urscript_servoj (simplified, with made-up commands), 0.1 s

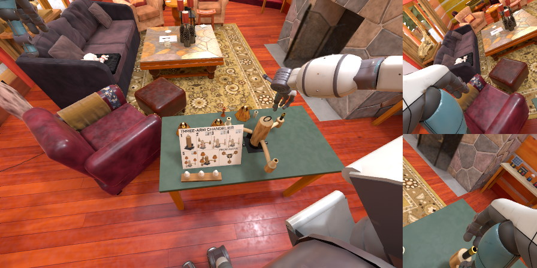R joints 95 77 -115 91 -130 72 -61, 555 -721 858, -2 1 -100, 4 -100 -1, 36, tips 21 29 153, 34 86 155, 9 86 154. L joints 84 34 -36 111 50 -114 46, 688 166 1336, 0 0 -100, -100 0 0, 119, tips 22 14 152, 30 -130 154, 6 -130 154. Torso joints 541. Base. Camera 131 -30 1510, 54 -25 -81, -42 -91 0
right: servoj([1.6620, 1.3404, -2.0020, 1.5827, -2.2629, 1.2608, -1.0703])
right: rq_move(177)
right: set_thumb([0.021, 0.029, 0.153])
right: set_index([0.034, 0.086, 0.155])
right: set_middle([0.009, 0.086, 0.154])
left: servoj([1.4607, 0.6003, -0.6296, 1.9370, 0.8804, -1.9845, 0.7991])
left: rq_move(0)
left: set_thumb([0.022, 0.014, 0.152])
left: set_index([0.030, -0.130, 0.154])
left: set_middle([0.006, -0.130, 0.154])
set_torso([0.541])
set_base([0.000, 0.000, 0.0000])

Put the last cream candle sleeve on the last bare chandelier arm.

right: servoj([1.6226, 1.2903, -2.0061, 1.5068, -2.3489, 1.0381, -1.2580])
right: rq_move(176)
right: set_thumb([0.021, 0.030, 0.153])
right: set_middle([0.009, 0.085, 0.154])
left: servoj([1.4600, 0.6003, -0.6296, 1.9359, 0.8805, -1.9836, 0.7987])
set_base([0.000, 0.000, 0.0002])
